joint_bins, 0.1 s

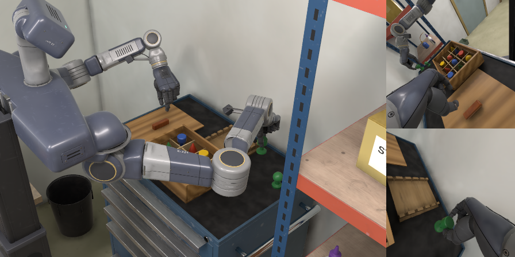R joints 42 86 -88 68 85 -50 -8, 660 -215 122, 9 -6 -99, 84 54 4, 17, tips 15 25 124, 15 69 125, 6 43 67, -10 40 60, -21 40 54. L joints 33 71 -60 63 97 -98 -75, 532 153 128, 0 -3 -100, 22 97 -3, 18, tips 15 -24 124, 15 -70 125, 6 -43 74, -10 -40 66, -22 -39 59. Torso joints 686. Base. Camera -350 -1043 1090, 53 62 -58, 76 -65 0

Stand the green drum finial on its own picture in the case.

137 133 125 148 128 128 140 5 128 128 128 128 128 128 128 129 127 128 129 127 128 128 128 128 128 128 128 128 128 128 48 128 128 128 128 128 128 128 128 128 128 128 128 128 128 128 128 128 128 128
